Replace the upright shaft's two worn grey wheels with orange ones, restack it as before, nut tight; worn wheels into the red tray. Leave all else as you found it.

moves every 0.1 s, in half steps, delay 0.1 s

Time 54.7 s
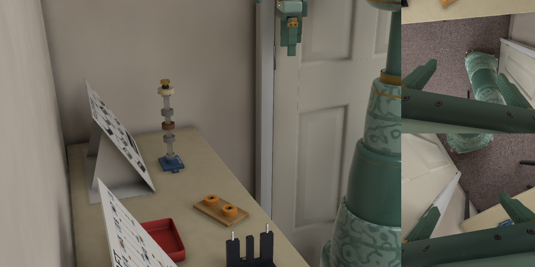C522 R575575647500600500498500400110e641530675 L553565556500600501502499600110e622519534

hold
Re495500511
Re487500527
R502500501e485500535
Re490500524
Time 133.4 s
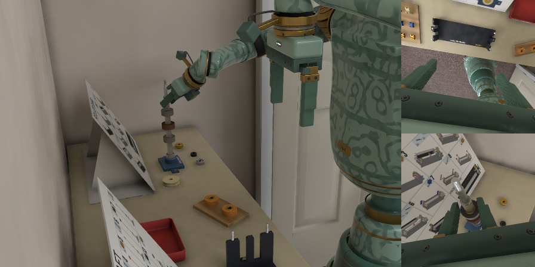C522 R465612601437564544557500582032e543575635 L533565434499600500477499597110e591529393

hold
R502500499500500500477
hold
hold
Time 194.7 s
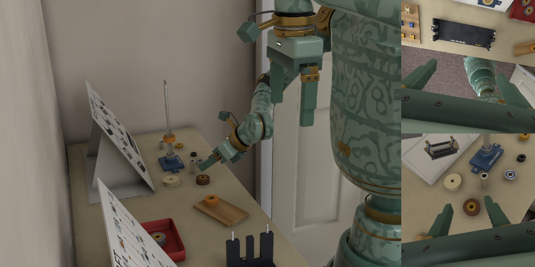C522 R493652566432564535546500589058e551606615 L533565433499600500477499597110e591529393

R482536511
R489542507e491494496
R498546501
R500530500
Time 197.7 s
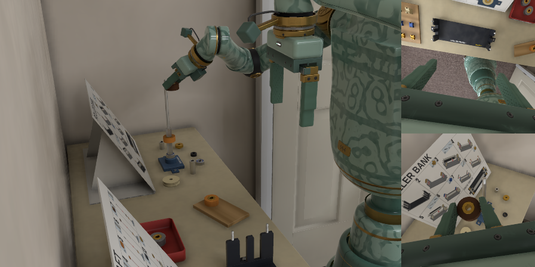C522 R469589589436564542555500583041e537585623 L533566433499600500477499597110e591529393

R478474568501504502500
R487504545
R495526520
R501524504
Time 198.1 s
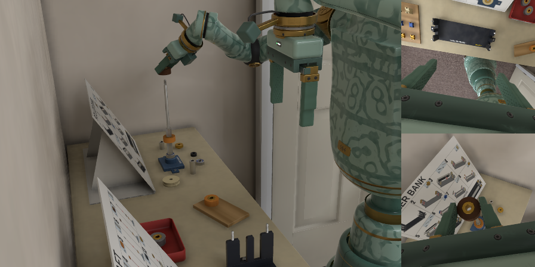C522 R465586601437564544557500582041e540582629 L533565434499600500477499597110e591529393

R502508499
hold
hold
hold
R500510500
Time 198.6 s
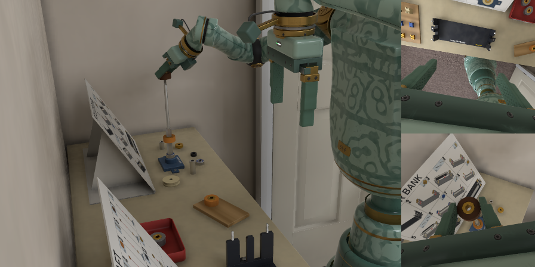C522 R465588601437564544557500582041e541582629 L533565434499600500477499597110e591529393

R500522500
R502534501
R500544500
R500562500
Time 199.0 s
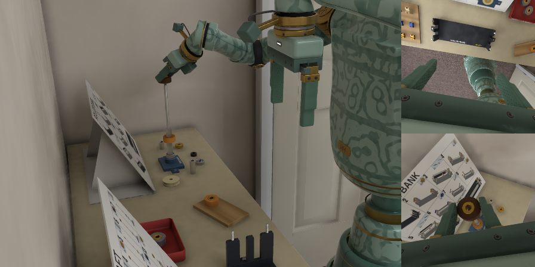C522 R465593601437564544557500582041e543584630 L533565433499600500477499597110e591529393

R499588498
R499598498
R500600500
R500598500
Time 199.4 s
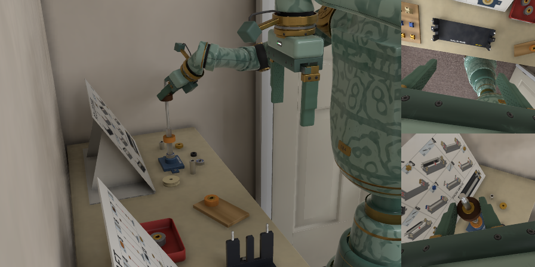C522 R465613601437564544557500582041e547588631 L533565434499600500477499597110e591529393

R502592499
R502568499
R501544498
R499518498
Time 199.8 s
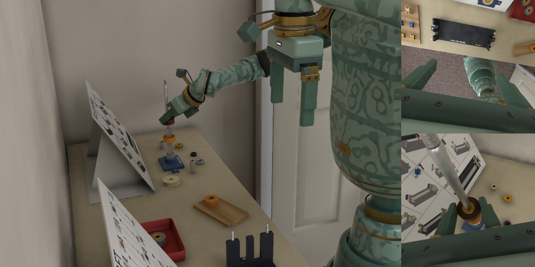C522 R465628601437564544557500582041e549592630 L533565434499600500477499597110e591529393

hold
hold
R499500498498500501517
hold
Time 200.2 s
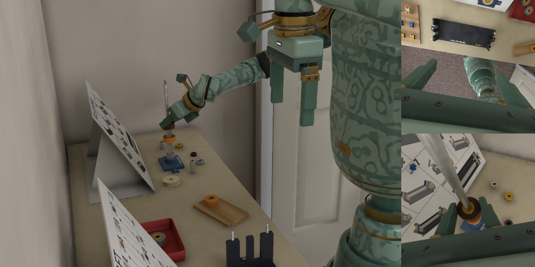C522 R465629601437564544557500582046e549592630 L533565434499600500477499597110e591529393

hold
hold
R504498499
R518496489
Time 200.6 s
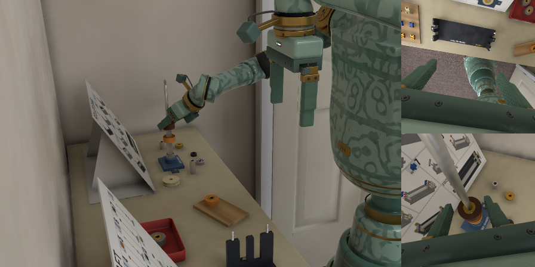C522 R465629601437564544557501582058e549592630 L533565433499600500477499597110e591529393

R534494479
R555496473
R568500476500498500500
R570510507499492498500
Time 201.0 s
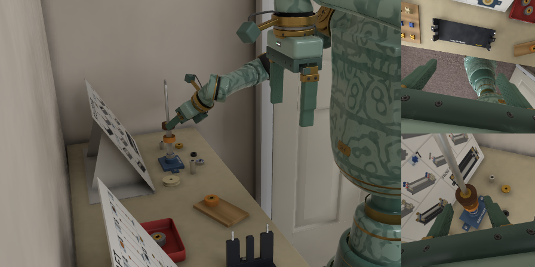C522 R477629596436564542556501583058e553594631 L533566433499600501477499597110e591529393

R564518541499484498497
R541526570499480498500
R514534585499478498492
R476536585500476500500
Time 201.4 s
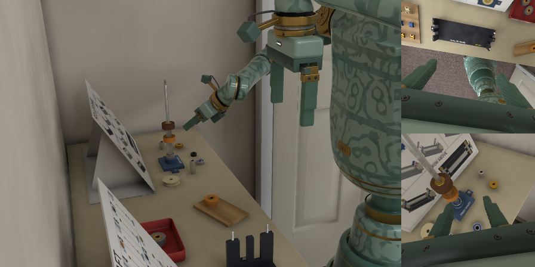C522 R483635611431564533543501590047e563581646 L533565434499600501477499597110e591529393

R450534579500476500494
R434532571500478500500
R427530568500480500494
R427530562500480500500
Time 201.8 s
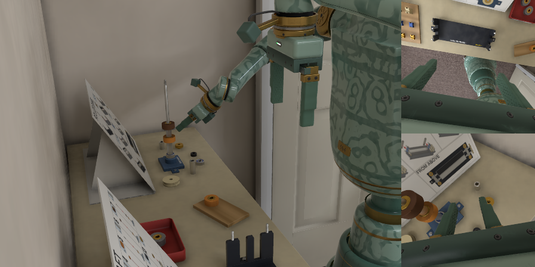C522 R468642625426564522529500596035e564575649 L533565434499600500477499597110e591529393

R432528557500482500500
R449528542500486500500
R472528526500492500500
R488520511
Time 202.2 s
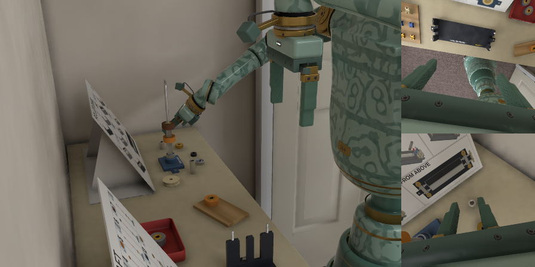C522 R459648633425565516520500598035e561578646 L533565434499600500477499597110e591529393

hold
hold
hold
R480518503
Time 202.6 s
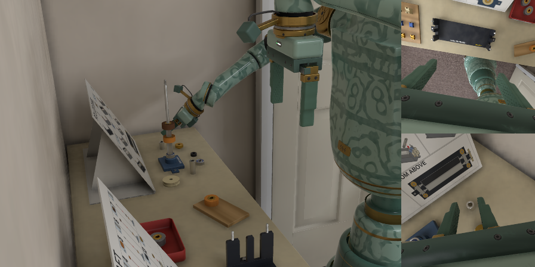C522 R459649633425564516520500598035e560579645 L533565434499600500477499597110e591529393

R464536505
R470546504
R490542503
R500538500
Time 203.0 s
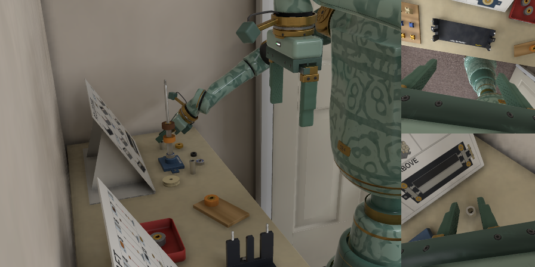C522 R454659634425565515520500598035e556586640 L533566434499600500477499597110e591529393

R502532499
R500518500
hold
hold
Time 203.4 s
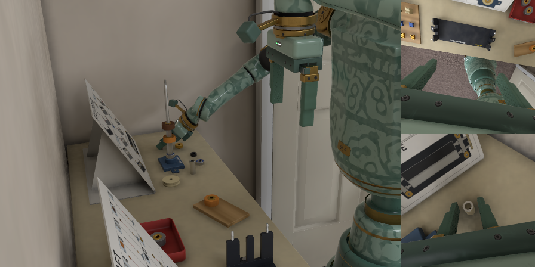C522 R454662634425565516520500598035e556589637 L533565434499600500477499597110e591529393

hold
hold
R502500499500498500475
hold
hold
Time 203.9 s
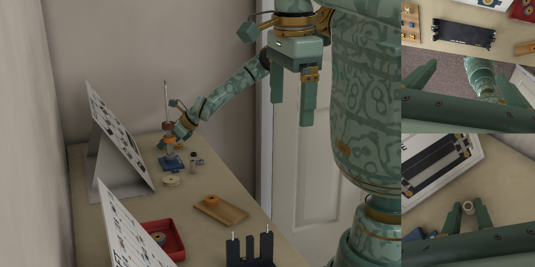C522 R454662634425565515520500598017e556589638 L533565434499600500477499597110e591529393

hold
R500494500
R500474500
R500450500
R506420498500502500500
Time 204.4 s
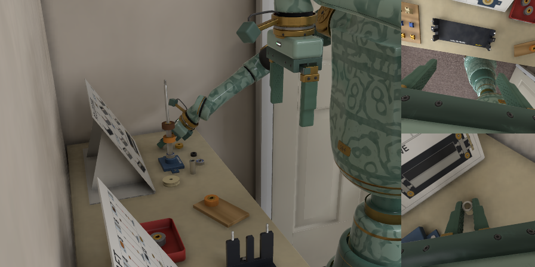C522 R454659634425564515520500598017e556585640 L533566434499600500477499597110e591529393

R513402493500504500500
R523394486498508501500
R530398480498512501500
R538398478500514500500
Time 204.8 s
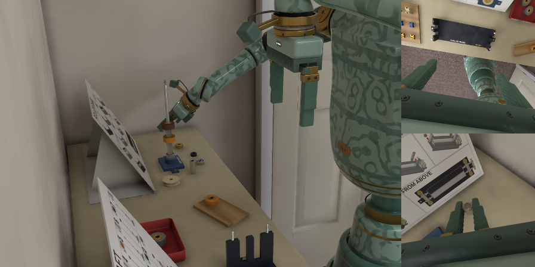C522 R457639632425564518524501597017e560572648 L533565434499600500477499597110e591529393

R539400475500514500500
R541400473500516500500
R538400472500516500500
R533400469500518500500
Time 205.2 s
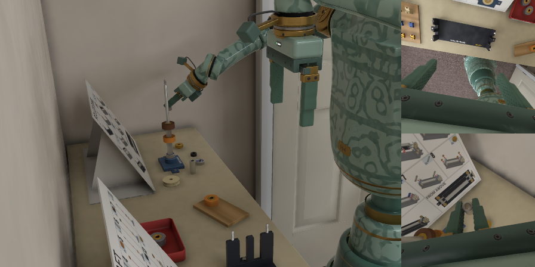C522 R467615625428564526535501594017e564562652 L533565434499600500477499597110e591529393

R530402463499518498500
R521402455501520498500
R511406448502520499500
R494412437500520500500
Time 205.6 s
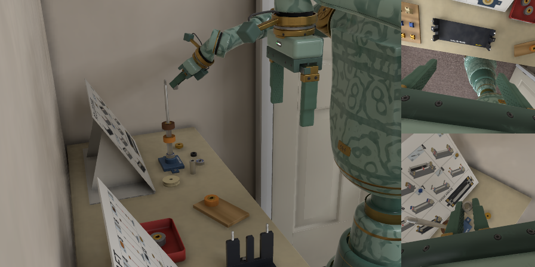C522 R472595616432564536547500588017e559563649 L533565434499600500477499597110e591529393

R479426433500516500500
R466448432501514502500
R462472440501512502500
R473504461
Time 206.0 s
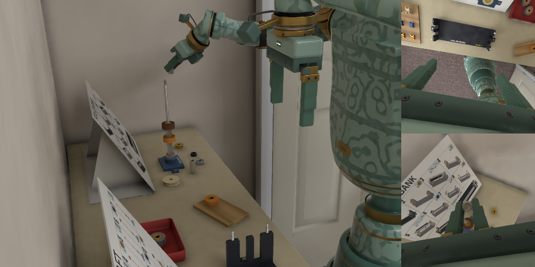C522 R466584603437565543556500583017e542572635 L533566433499600500477499597110e591529393

R490524484
R499522498501500502500
hold
hold
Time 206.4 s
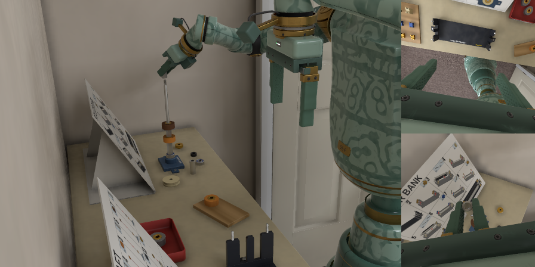C522 R465588601437564543557501582017e541575633 L533565434499600500477499597110e591529393

R499500498
hold
R502508499
R502520499
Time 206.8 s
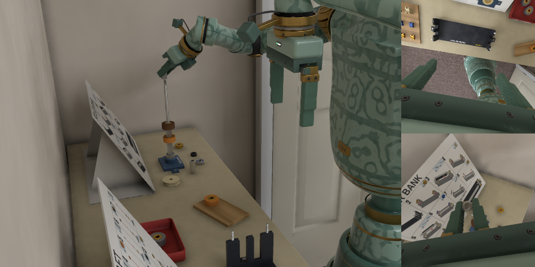C522 R465588601437564543557501582017e541575633 L533565434499600500477499597110e591529393

R502530499
R502538499
R502554499
R502572499
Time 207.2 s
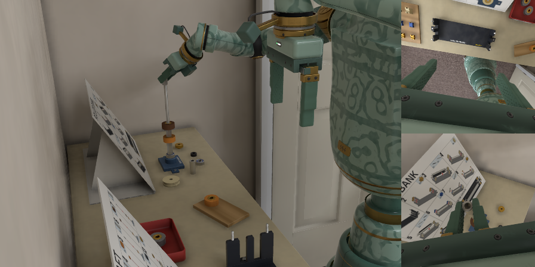C522 R465595601437564544557500582017e542577633 L533565433499600500477499597110e591529393

R500584500
R500590500
R502588499
R502580499
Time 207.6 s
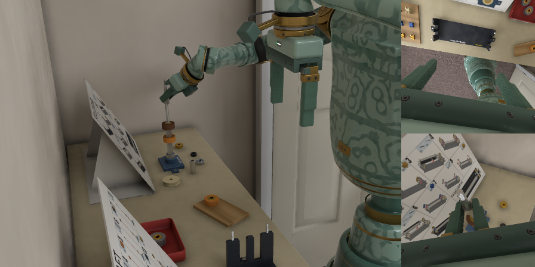C522 R465615601437564544557500582017e545583633 L533565433499600500477499597110e591529393

R501560498
R501536498
R502518499
hold
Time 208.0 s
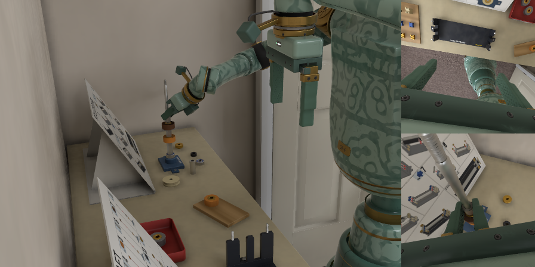C522 R465624601437564544557500582017e546586632 L533565434499600500477499597110e591529393

hold
hold
R500500500499500498516
hold
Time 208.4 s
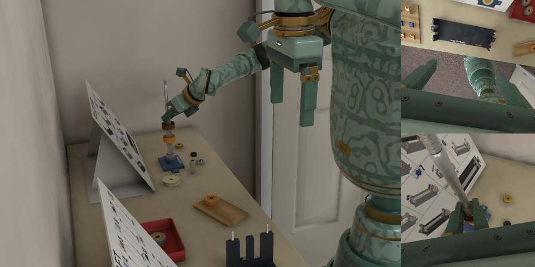C522 R465625601437564544557500582033e546586632 L533565433499600500477499597110e591529393

hold
hold
R503496497
R517496487
R533496477
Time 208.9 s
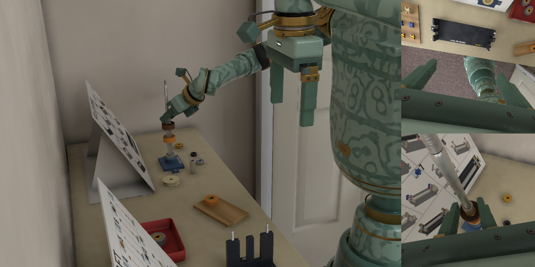C522 R465624601437564544557500582033e546586632 L533565434499600500477499597110e591529393

R550498462
R559500448500500500504
R558508429500496500500
R552520414500492500504e493542456
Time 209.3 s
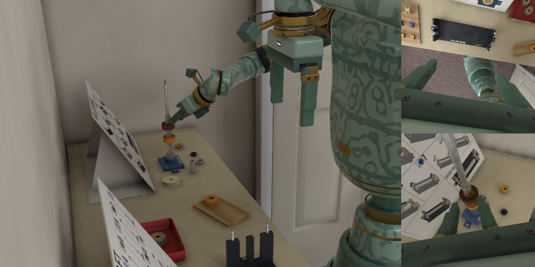C522 R476624591437564543557500582037e548591629 L533565434499600500477499597110e591529393

R544526406500492500500
R537528404500490500503
R537530404500490500500
R537530404500490500504
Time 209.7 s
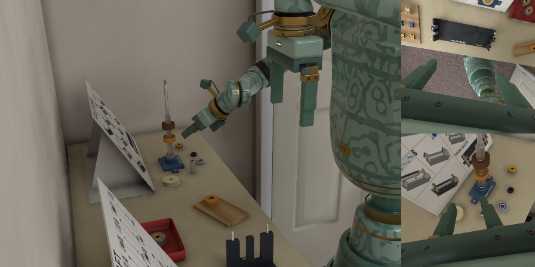C522 R484630572434564539551500586044e546602616 L533566433499600500477499597110e591529393

R537530402500490500500
R535528402500490500503
R535530404500490500500
R537530404500490500504e502526427
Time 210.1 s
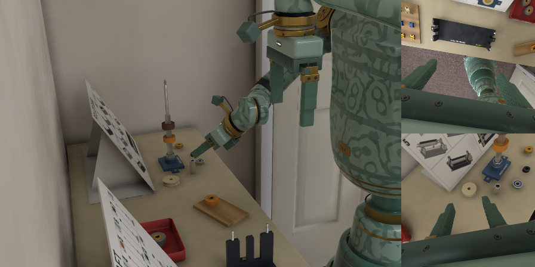C522 R492637551432564534545500590051e548611600 L533565433499600500477499597110e591529393

R538528406500490500500
R533528411498490501500
R525532436498492501500
R515530463
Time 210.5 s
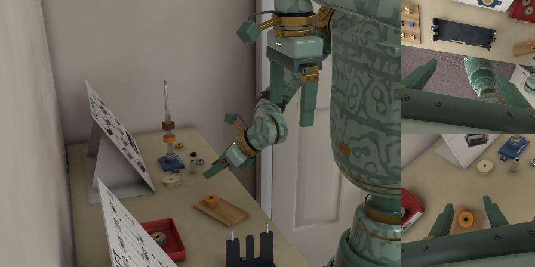C522 R500644531429564529538500592055e548615586 L533566433499600500477499597110e591529393

R507520486500498500500
hold
hold
hold
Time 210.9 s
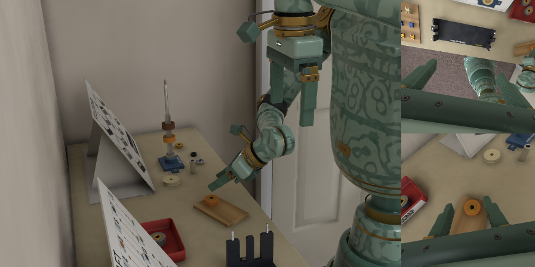C522 R500647529429564529537500593055e548615585 L533565433499600500477499597110e591529393

R493512506
R486526510
R482534511
R484536510
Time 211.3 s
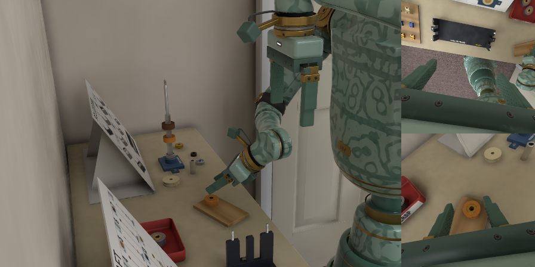C522 R498651530429564529537500593055e547613586 L533565433499600500477499597110e591529393

R490542509
R497546505
R501530502
hold
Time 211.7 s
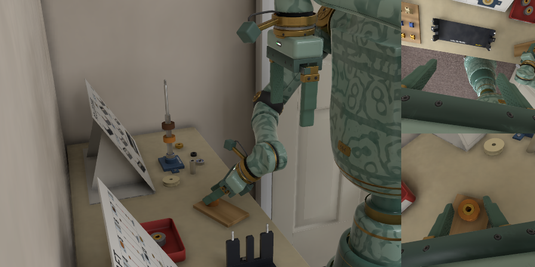C522 R496660531429564529538500593055e546613586 L533566433499600500477499597110e591529393

R502500499
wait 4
R502500499
hold
hold
hold
R500498500500500500476
hold
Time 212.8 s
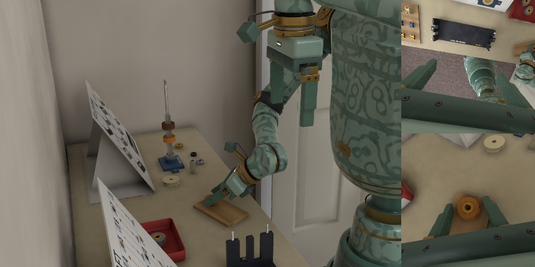C522 R497660531429564529537500593049e546613586 L533565433499600500477499597110e591529393

hold
hold
R500486500e495494503
R500460500
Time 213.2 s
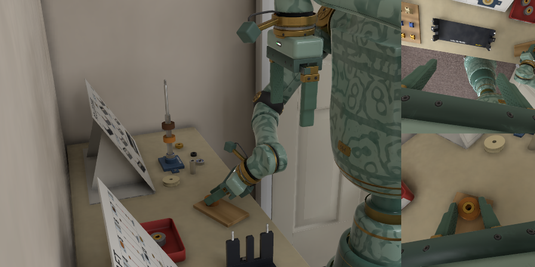C522 R497660531429564529537500593039e545612586 L533565433499600500477499597110e591529393

R497430505
R489406513
R476398529501504502500
R466402544501508502500
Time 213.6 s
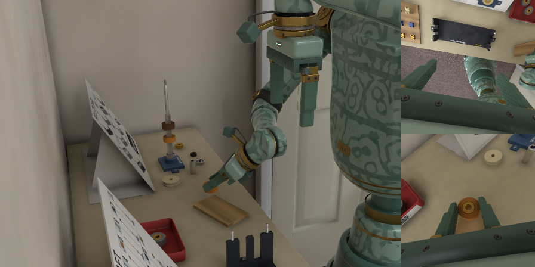C522 R495644533429565528537501593039e545612590 L533566433499600501477499597110e591529393

R459408556502508499500e488486526
R454412561502508501500
R452414564501508502500
R453416566501508502500
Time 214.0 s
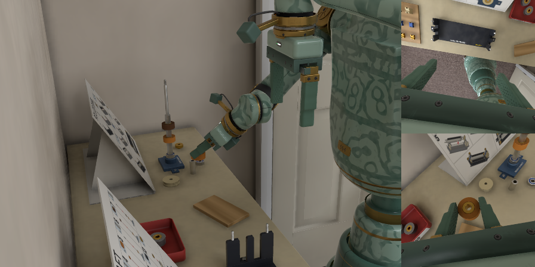C522 R486625545431564532542500591039e542608595 L533566433499600501477499597110e591529393

R455418567500508500500
R459420573500508500500
R460424578502508501500
R462426584502510501500e484470535
